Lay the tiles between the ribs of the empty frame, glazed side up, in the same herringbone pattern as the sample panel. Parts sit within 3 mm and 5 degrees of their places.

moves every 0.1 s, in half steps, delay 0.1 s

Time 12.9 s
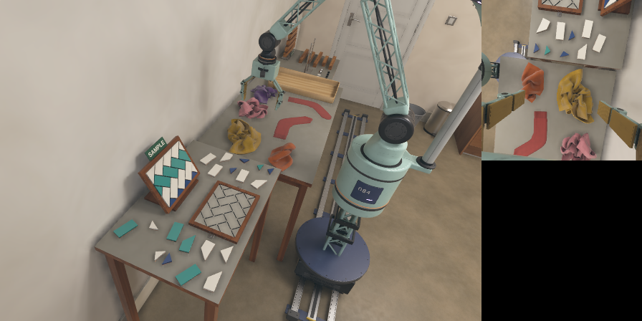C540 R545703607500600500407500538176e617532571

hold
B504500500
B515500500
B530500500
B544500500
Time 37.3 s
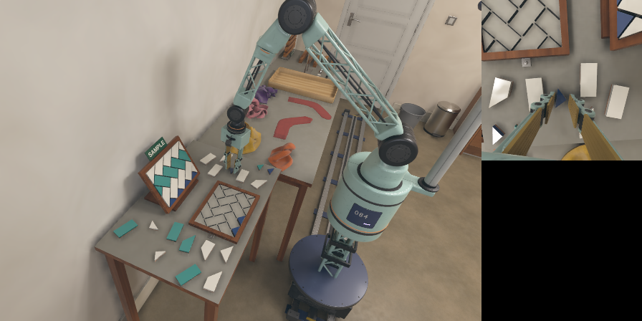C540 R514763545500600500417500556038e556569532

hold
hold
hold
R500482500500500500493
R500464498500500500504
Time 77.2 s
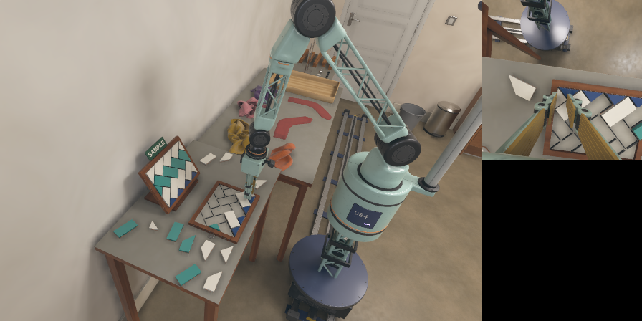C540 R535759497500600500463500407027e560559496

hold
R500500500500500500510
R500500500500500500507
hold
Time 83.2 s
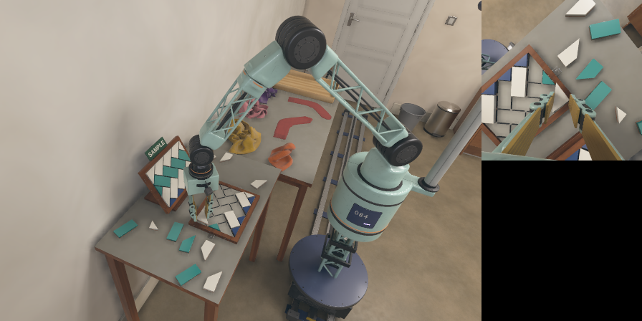C540 R482754456501600499407501464040e550573470

R494514506
R500506500502498502500
hold
hold
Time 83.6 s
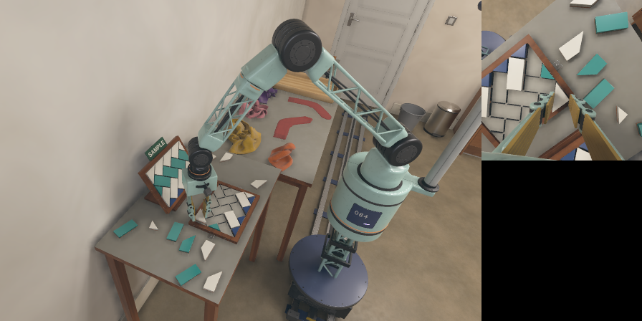C540 R480757458500600500408500461040e548576471

R500512498
R500522500
R500522500
R500512500
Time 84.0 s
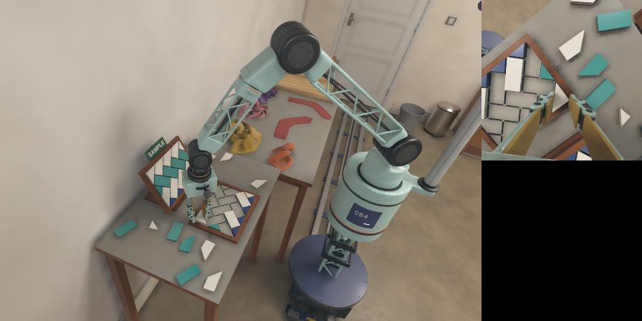C540 R480760458500600500408500461040e547577471

R500504500
hold
hold
hold
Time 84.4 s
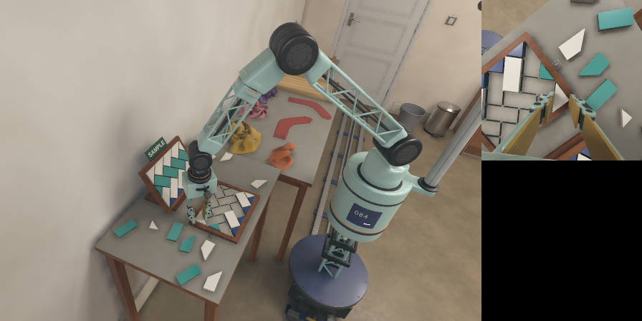C540 R480760458500600500408500461040e546578471

R500500500500500500510
R500500500500500500508
hold
hold
hold
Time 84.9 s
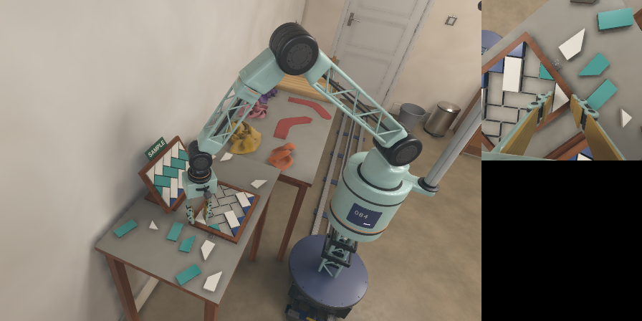C540 R480760458500600500408500461048e546578471

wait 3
R500486500
R496470498500502500504
R480460496500510500500
R458466492500520500500
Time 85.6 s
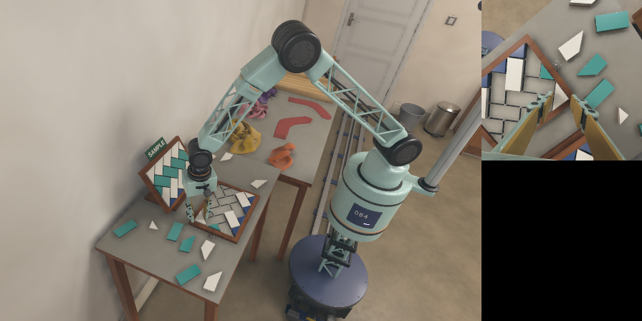C540 R480756457500600500408500462048e547577471

R422476487500536502500
R390480479498550504500
R372486475498556504500
R368494477500558504500
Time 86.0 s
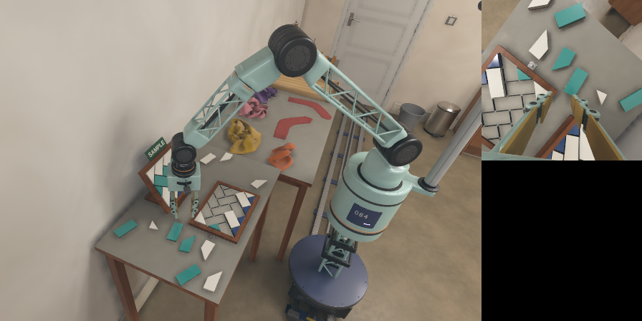C540 R462751454499600500401499489052e545580470

R368502477500560506500
R368506475500560508500
R370510477502558510500
R374514477502556510500
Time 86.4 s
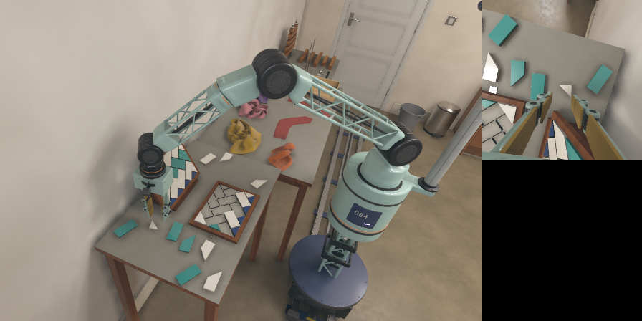C540 R436750449499600501405498531052e534598468

R386524479502550510500
R398530481502544510500
R428532487500532510500
R456530492500518508500
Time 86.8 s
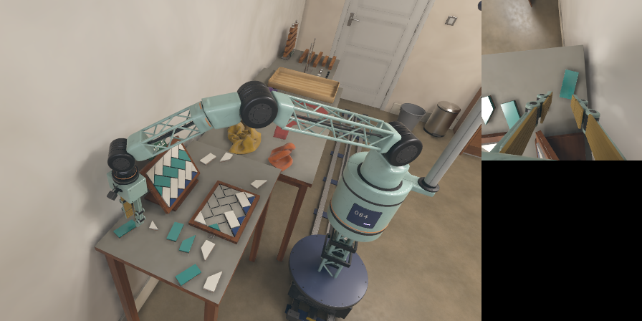C540 R414755445498600504421495561052e524624465

R482518496500508506500
R492510496
hold
hold
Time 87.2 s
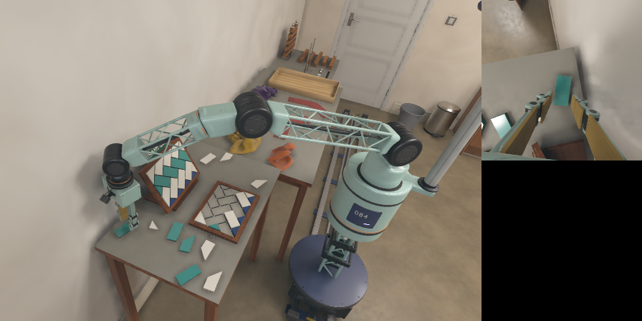C540 R410758445496600505425494566052e522633464

R500516500
R498528502
R498532502
R498518502
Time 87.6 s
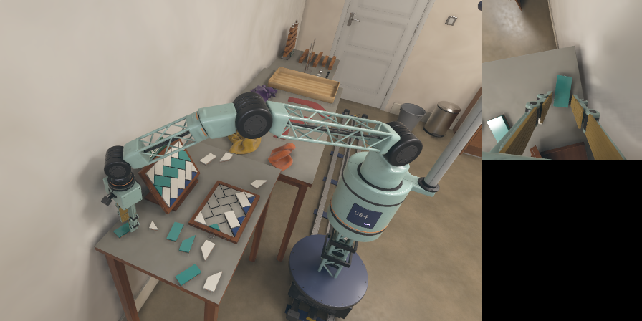C540 R410762445495600505425493566052e522634464

R500508500
R500504500500500502500
hold
R500498500500500500485
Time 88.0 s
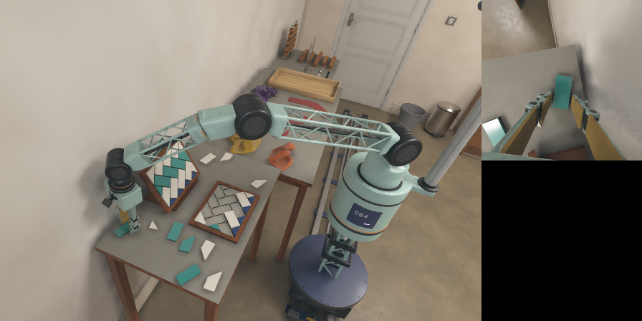C540 R410764445495600505425493566052e521635464

hold
hold
hold
hold
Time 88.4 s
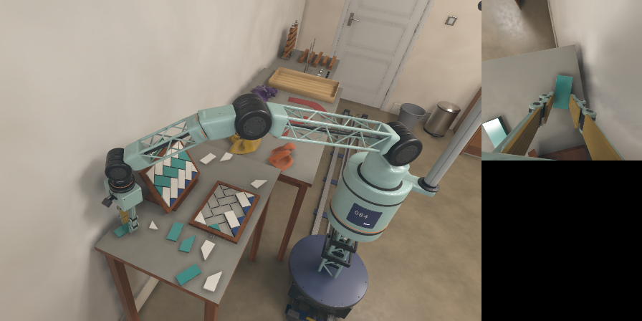C540 R410763445495600505425493566042e521635464

R500500500500500500493
hold
R500500500500500502504
hold
